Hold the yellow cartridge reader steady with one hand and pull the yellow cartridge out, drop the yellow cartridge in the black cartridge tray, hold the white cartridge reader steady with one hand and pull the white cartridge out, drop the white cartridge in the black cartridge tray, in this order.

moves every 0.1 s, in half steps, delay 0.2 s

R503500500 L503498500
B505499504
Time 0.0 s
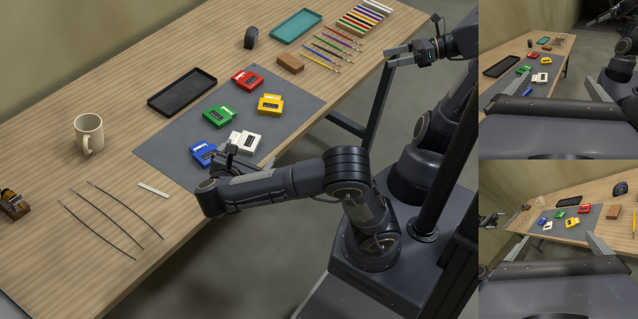C546 R628769618406533499512536592110e674708553 L529774523538525589591505460110e572718457

B517497515
B533496530
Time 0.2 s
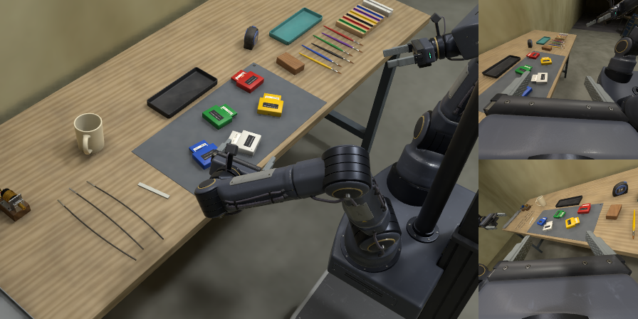C546 R628768618406533499511536592110e673708554 L529774522538525589592505460110e572718457

R494502505 L494502505 B546495541
B552494545
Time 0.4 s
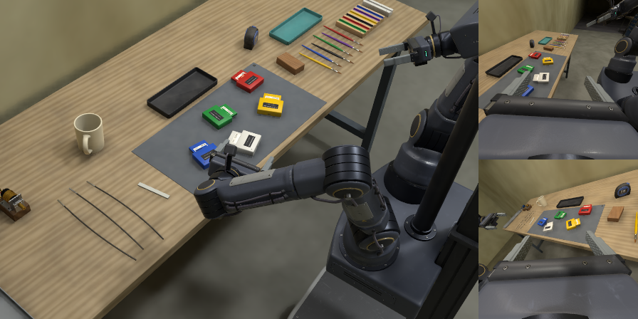C546 R619768621406533495508536593110e667708559 L525774522534525591593505464110e570718458

B550494544
B542495537
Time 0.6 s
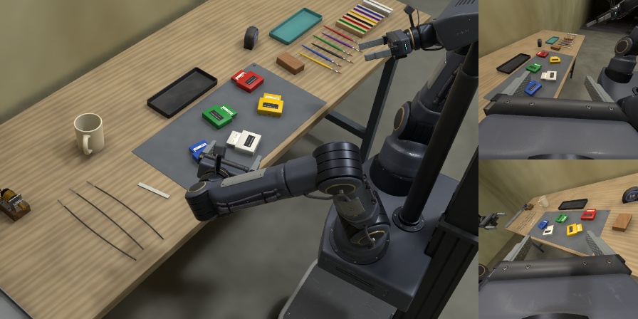C546 R603769627406533489501537593110e656708568 L515774522528525593595504470110e565718460

B527496525
hold
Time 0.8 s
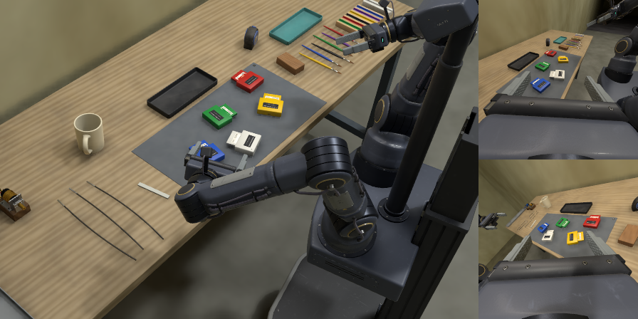C546 R589769631407533483496537593110e645708575 L508775521522525594597504476110e561718462

hold
hold
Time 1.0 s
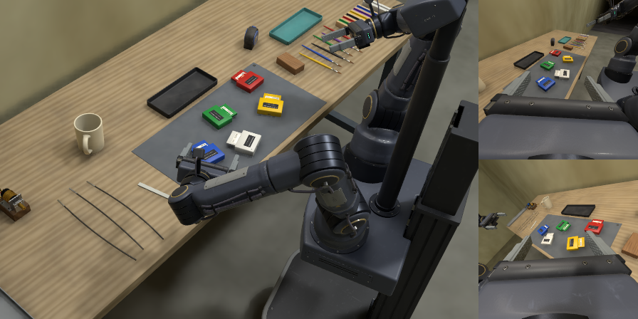C546 R585769632408533481494537593110e642708577 L506774520521525595597504478110e561718463

hold
hold
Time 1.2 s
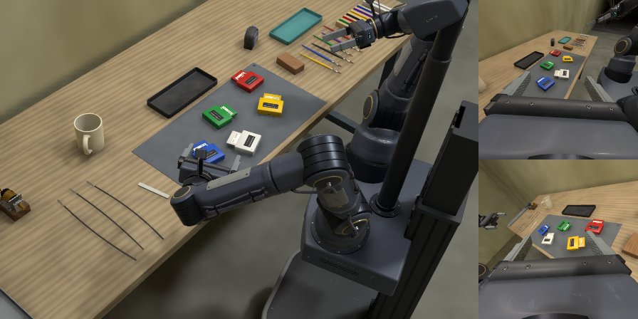C546 R586768631407533481494536593110e642708576 L507774519520525595597505478110e561718463

hold
hold
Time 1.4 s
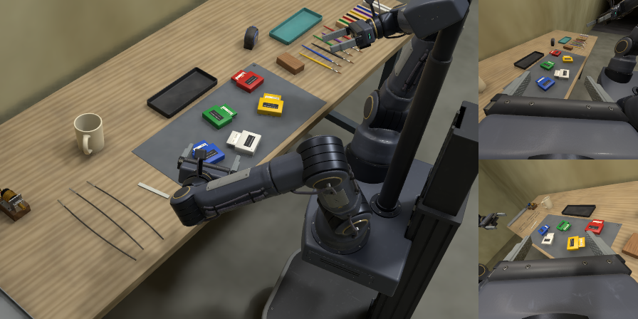C546 R585769632407533481494536593110e642708577 L506774520521525595597504478110e561718463

R501500499500500500467 L503500503500500500487
R497504500503496500500 L507504513499500501500
R490512501506490500500 L513510526497500500500
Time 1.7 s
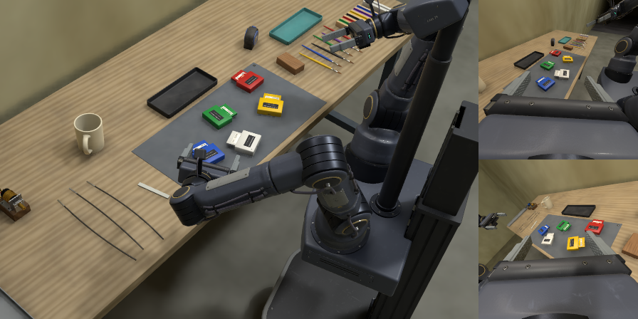C546 R585769632407533481494536593110e642708577 L506774520521525595597504478110e561718463

R483522502507480499500 L522518550493498501500
R476532503511470498500 L531526572490498501500
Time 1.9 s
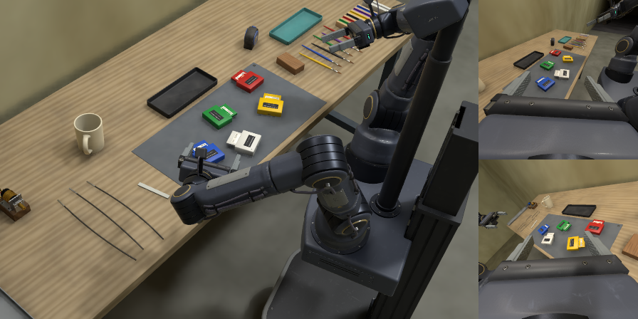C546 R584770632408533479491535593088e643708579 L508776522521526594597504477108e561718463

R472538504514466498500 L536532584487498501500
R470538503516466499500 L536534586487498501500
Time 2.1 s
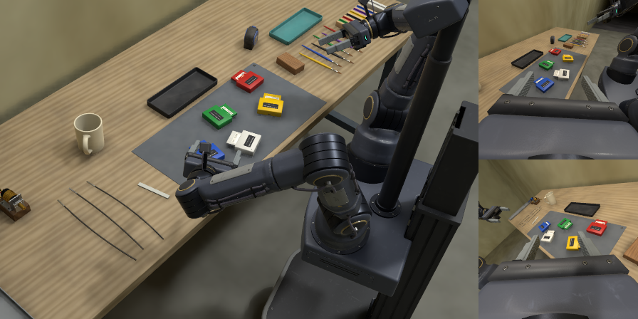C546 R582773632411535470481531593077e644708586 L511778530520529594597504478097e562717464

R472538502516466499500 L537536588489498502500
R472540502516466499500 L539536587489498502500
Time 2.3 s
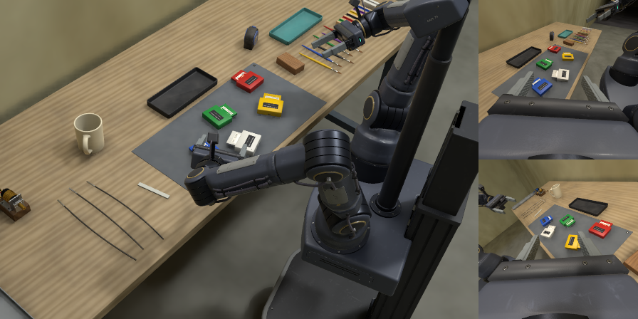C546 R578777632416538461469526592077e644708595 L515782539519534592598503479097e563716466

R470542503516464499500 L539536589487498501500
R470540503514464498500 L537534588487496501500
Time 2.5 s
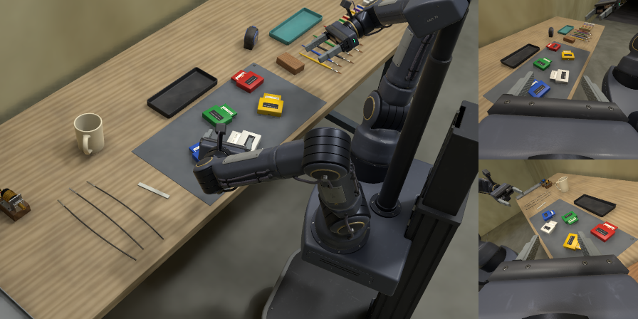C546 R575782633422540453457521588077e644709604 L519786549518538591598503479097e562716467

R470540503516464496500 L539534589487496501500
R472540504516464499500 L539534589489498502500
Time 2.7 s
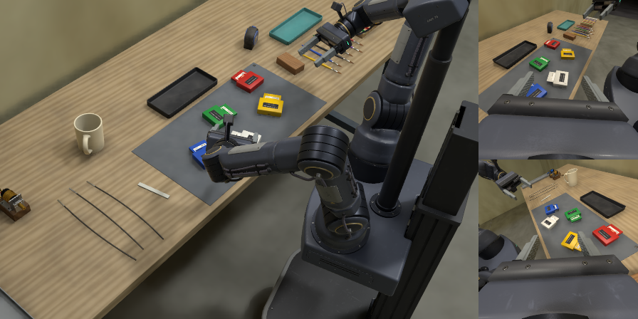C546 R571786633429544445446517583077e642711612 L523790558517542589598502480097e560716468

R472540504516466499500 L537534588489498502500
R472540504516466499500 L537536588487498501500
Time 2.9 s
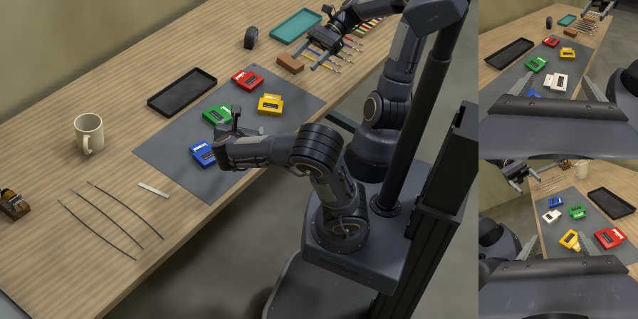C546 R568791634437547438435512575077e640714620 L527794568517546587598502480097e556717470

R473538503517466498500 L539534587487498501500
R474540505517464498500 L537534588489496502500
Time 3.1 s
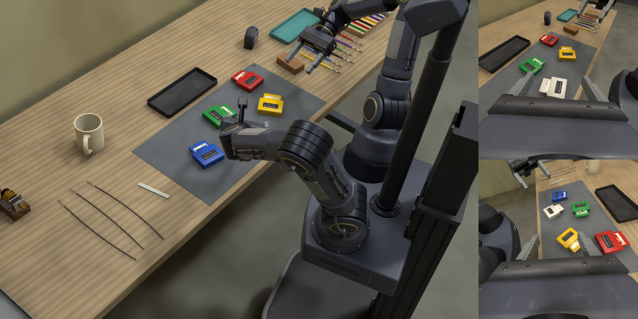C546 R565795634446551433426509567077e637717627 L531798578516550585598501481097e550719474

R473540506516464499500 L537534588490496501500
R471542507516464499500 L537534591490498501500
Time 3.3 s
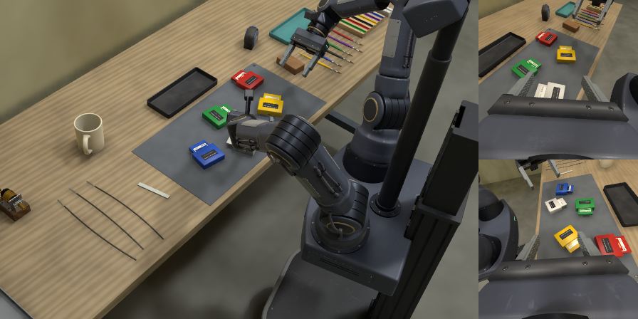C546 R562800635455556430418506557077e633720632 L535802587515554583598501482097e544721480

R473540506516466499500 L537534588489498502500
R473540506517464498500 L539534589487498501500
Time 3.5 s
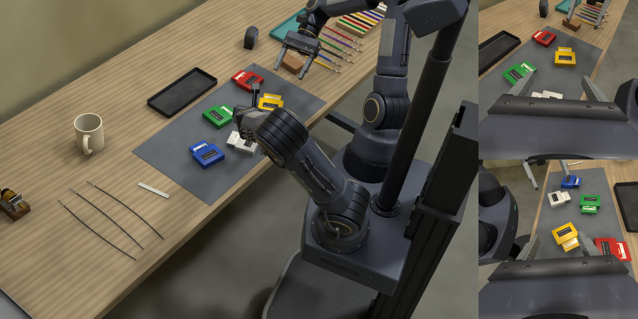C546 R559804636465560428411503546077e629724638 L539806596514557581598500482097e539723489

R474538507517466498500 L536532584487496501500
R476534506514470498500 L532528576490496501500
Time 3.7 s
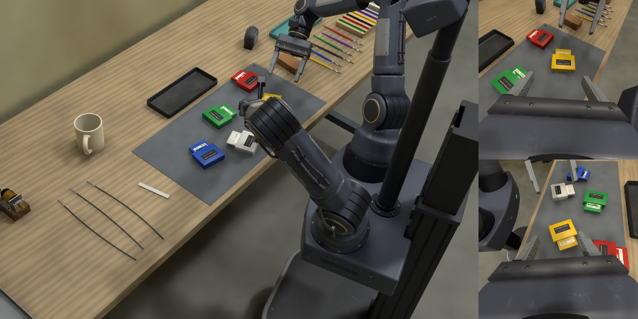C546 R556809637476564428406501533077e623727642 L543810606514561578599500483097e538724500

R483526505510476499500 L526522558493498501500
R489516502506486500500 L514514536
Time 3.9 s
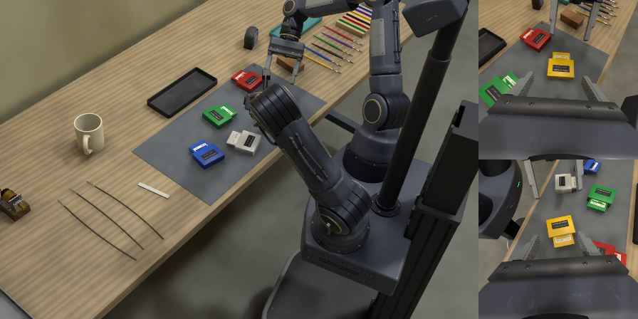C546 R553813638484568429402501522077e618730644 L547813615512564576599500484097e540724511

R496506498504494502500 L508504514499500501500
hold
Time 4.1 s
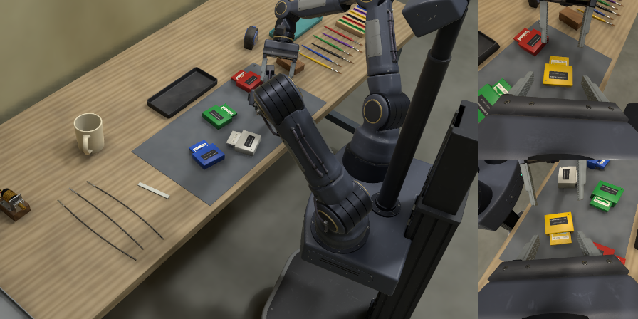C546 R552815639489570429401500516077e616732646 L548815619512566575599500484097e542724516

hold
hold
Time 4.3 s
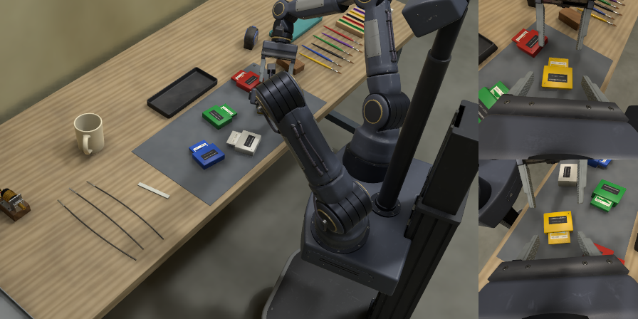C546 R551815638489570430401500515077e615732646 L549815620512566574599500484097e543724517

hold
hold
hold
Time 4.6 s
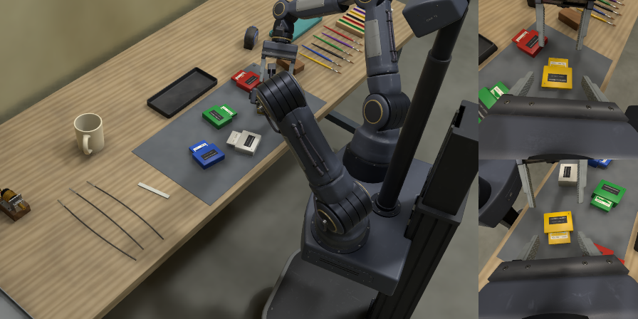C546 R551815639489570430401500515077e615732646 L548815620512566574599500485097e543724517

R502496496 L502498496
hold
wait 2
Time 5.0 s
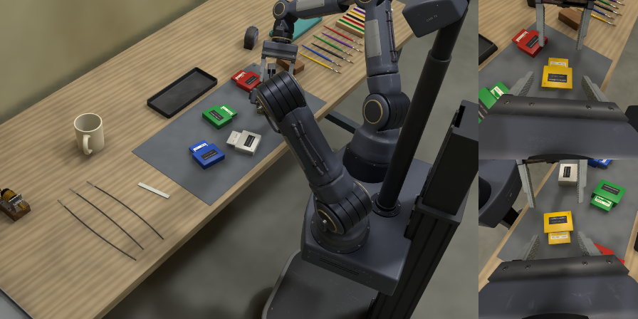C546 R552815638489570430401500516077e616732646 L549815620512566574599500484097e543724517

R500504492 L501504501
R499512487 L501512507
R498526483501500499500e495512510 L502526511
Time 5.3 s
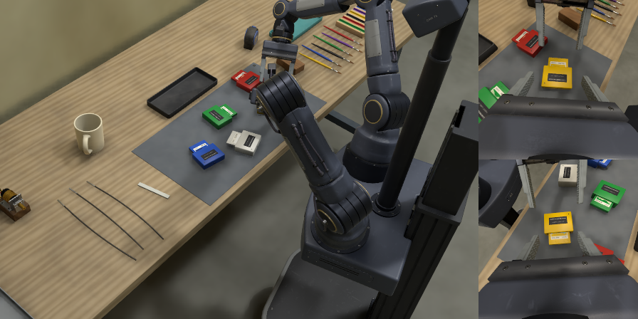C546 R551815638489570430401500516077e616732646 L549815620512566574599500484097e542724517

R498536480 L504534513
R499540484 L502540509
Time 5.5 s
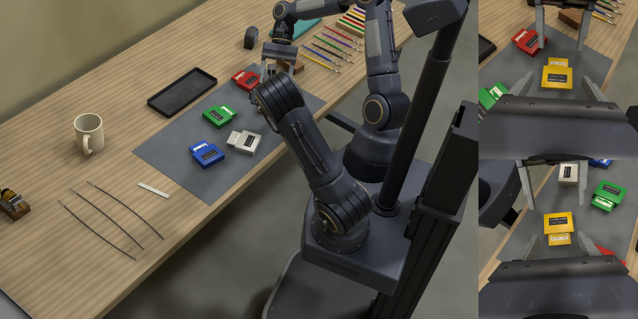C546 R551817637489570430401500515077e615733646 L549817621512566574599500484097e540727519

R500536492500500500460 L500538503503500500460
R502528496500500500460 L501530499503500500460
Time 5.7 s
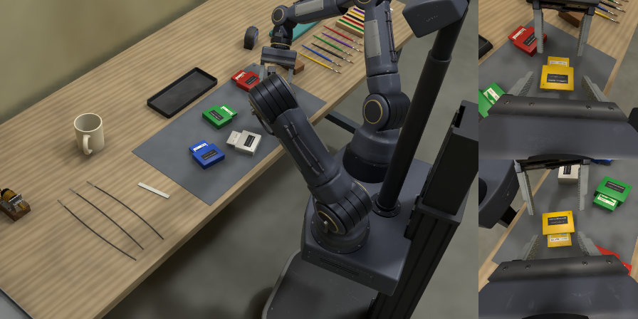C546 R551821635489571430401500516077e614735647 L549821622512566574599500484097e535731520

R500518497500498500460 L500516497500500500460
R501508499 L503506497500500500500
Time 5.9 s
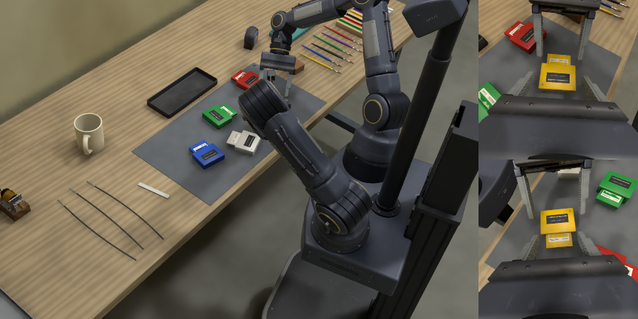C546 R551825635489571430401501516077e613736649 L549825623512565575599500485097e528738520

R501500499501500501460 L503500497500500500460
R500498497501502501460 L500500497500500500460
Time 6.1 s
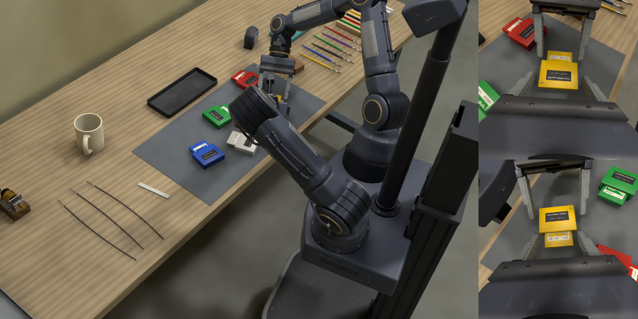C546 R551827635490571430401501515063e613737649 L549827623512566575599500484083e528738520

R500498497500500500490 L500500497500500500490
R500498497500500500490 L500500497500498500490
